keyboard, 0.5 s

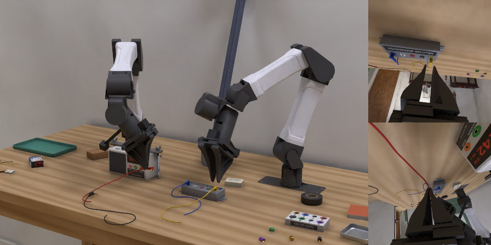R -117 557 1713, 59 80 -11, 35 -13 93, 3. L 91 578 1659, -31 80 -51, 81 -5 -58, 17. Camera 1438, 0 24 97, 100 0 0

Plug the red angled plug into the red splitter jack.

R> d31 r10 s12 i3 e5 l4 x3 L> a16 r26 w14 k13 e13 l5 x1
